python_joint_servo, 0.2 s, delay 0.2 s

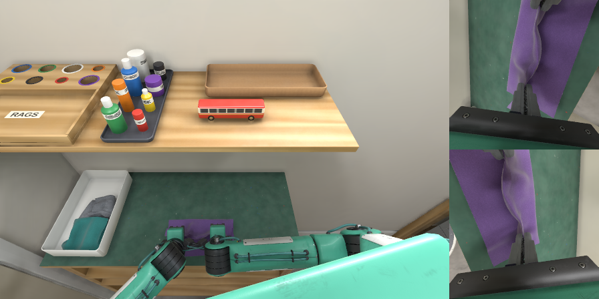R joints 22 25 -80 106 -11 -85 3, 417 -66 900, 58 -11 -81, 79 -17 59, 3. L joints 3 22 -53 107 -12 -66 -41, 440 64 904, 58 -11 -81, -79 16 -59, 3. Torso joints 901. Base. Camera 129 -19 1690, 64 -16 -75, -24 -97 0
right.servo_j([0.378, 0.435, -1.401, 1.846, -0.188, -1.489, 0.050])
right.gripper.move(0.003)
left.servo_j([0.046, 0.383, -0.922, 1.872, -0.204, -1.152, -0.718])
left.gripper.move(0.003)
torso.move(0.901)
base.move(0.000, 0.000, 0.000)

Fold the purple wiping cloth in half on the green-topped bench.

right.servo_j([0.323, 0.408, -1.477, 1.771, -0.331, -1.466, 0.148])
right.gripper.move(0.006)
left.servo_j([-0.053, 0.416, -0.939, 1.832, -0.358, -1.004, -0.619])
left.gripper.move(0.005)
